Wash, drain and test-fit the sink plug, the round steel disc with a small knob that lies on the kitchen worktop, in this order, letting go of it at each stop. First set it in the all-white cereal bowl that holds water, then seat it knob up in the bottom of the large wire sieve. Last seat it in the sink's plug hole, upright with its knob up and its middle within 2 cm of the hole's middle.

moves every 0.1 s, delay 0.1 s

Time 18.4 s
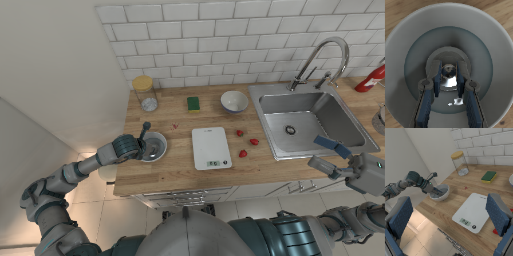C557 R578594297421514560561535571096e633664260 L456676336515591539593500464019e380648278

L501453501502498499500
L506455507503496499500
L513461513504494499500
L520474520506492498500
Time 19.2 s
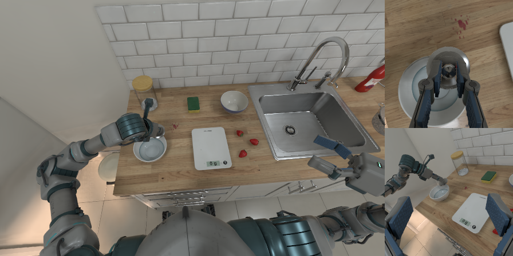C557 R578594297422514560561535571096e633664260 L466650345511586550598500478019e393638296

hold
hold
hold
hold
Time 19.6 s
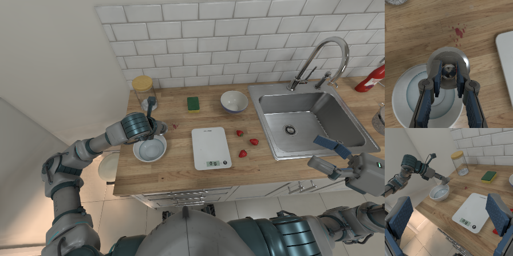C557 R577594297421514560561535571096e632664260 L468650348511584553598500481019e394638297

hold
B500498500
B499494500
B498488500
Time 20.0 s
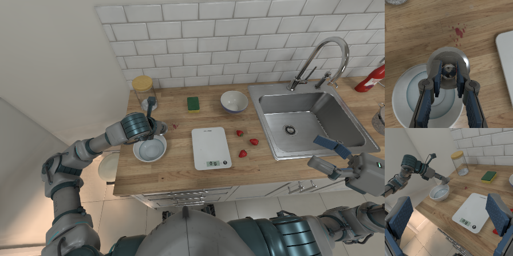C557 R577594297421514560561535571096e633664260 L469650348511584553598500481019e394638297

B498483500
B497478500
B496473500
B495468501
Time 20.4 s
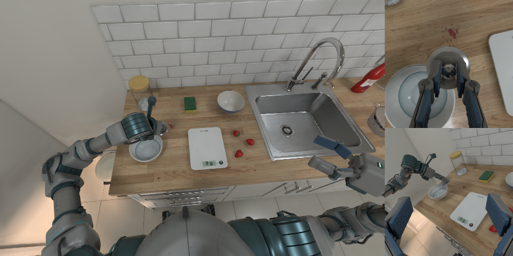C557 R578594297422514560561535571096e635664260 L470650349511584553598499481019e397638297

B495464501
B494459500
B494455500
B493451500
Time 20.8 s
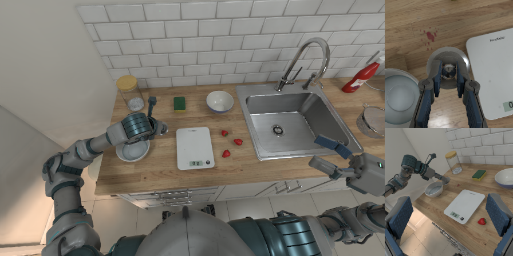C557 R578594297422514560561535571096e634664260 L470650349511584553598499481019e397638298

B493447500
B492444500
B492440500
B491438500
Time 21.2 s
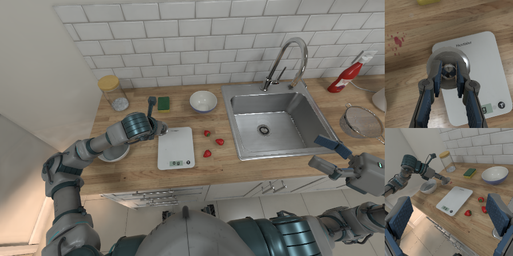C557 R578594297422514560561535571096e634664260 L470650349511584553598499481019e396638297

B491435500
B491433501
B491431501
B490429500
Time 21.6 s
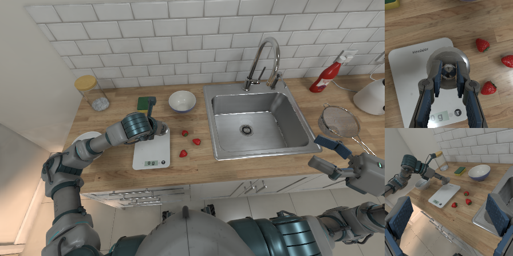C557 R578594297422514560561535571096e637664260 L469650349511584553598500481019e399638297

B490428500
B490428500
B489426500
B489427500
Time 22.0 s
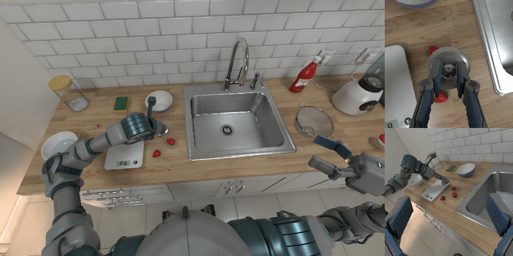C557 R578594297421514560561535571096e633664260 L469650348511584553598500481019e395638297

B490428501
B490428501
B490428500
B491430500
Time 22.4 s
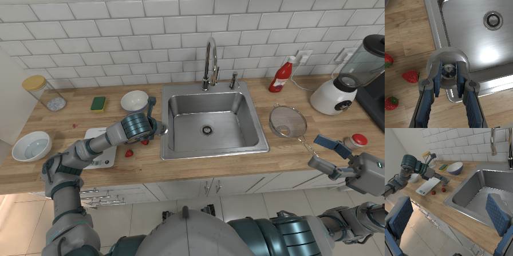C557 R578594297421514560561535571096e633664260 L469650348511584553598500481019e394638297

B491433500
B491435500
B491438500
B491440500
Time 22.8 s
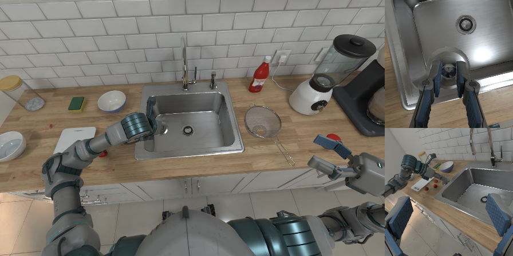C558 R577594297421513560561535571096e632664260 L468650348510584553598500481019e393638297

B492443500
B493448500
B493451501
B494454501
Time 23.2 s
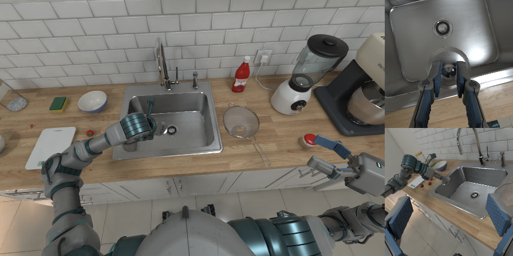C557 R577594297421513560561535571096e632664260 L468650348511584553598500481019e393638297

B494458500
B495463500
B495468500
B496473500
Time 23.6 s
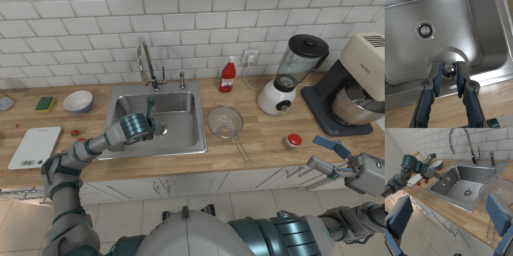C558 R576594297421513560561535571096e631664260 L467650348511584553598500481019e392638297

B497478500
B498483500
B498488500
B499493500
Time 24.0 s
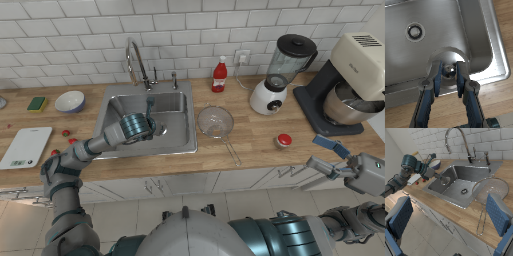C558 R576594297421513560561535571096e631663260 L467650348510584553598500481019e392639296

hold
hold
hold
hold
